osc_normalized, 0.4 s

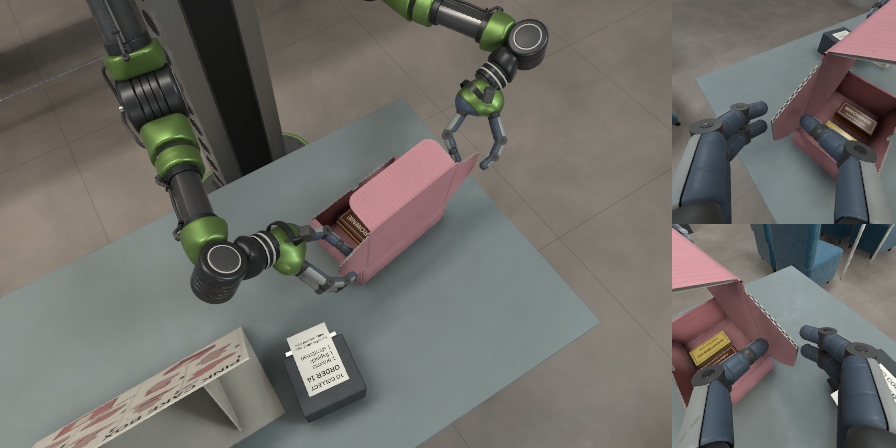R 627 -171 180, 55 63 -55, 77 -64 3, 34, tips 0 -26 145, 12 25 146, -12 26 146. L 619 158 179, 54 -64 -56, -77 -64 -1, 35, tips 0 26 145, 12 -26 146, -12 -26 147. Base. Camera 927 -395 1004, -40 28 -87, 64 77 -4

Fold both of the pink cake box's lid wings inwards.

[-0.002, 0.000, 0.001, 0.000, 0.000, 0.000, 0.59, 0.000, -0.001, 0.001, 0.000, -0.011, 0.004, 0.000, -0.018, 0.004, 0.003, -0.001, 0.000, -0.003, 0.004, -0.005, 0.49, 0.000, 0.023, 0.004, 0.000, -0.015, 0.010, 0.000, -0.015, 0.010, 0.000, 0.000, 0.000]
